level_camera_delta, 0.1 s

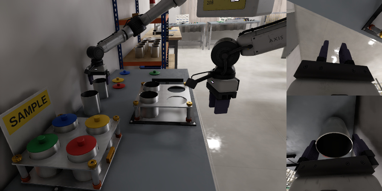R -280 375 1028, 0 100 0, -99 0 15, 93. L 224 293 517, 0 100 0, -5 0 100, 32. Base. Camera 471, -2 42 91, 100 5 0

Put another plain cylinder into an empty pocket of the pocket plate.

R500500501500500500483 B500500500
